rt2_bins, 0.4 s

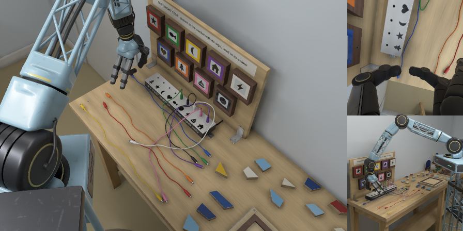R 748 -230 121, -8 -15 -99, -71 70 -5, 17, tips 0 -21 158, 30 125 157, 0 19 160, -30 125 157. Base. Camera -302 -284 1156, 60 -6 -80, -10 -99 0

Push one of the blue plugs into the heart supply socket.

0 172 153 99 189 85 86 227 128 128 128 128 128 128 128 128 128 128 128 128 128 128 128
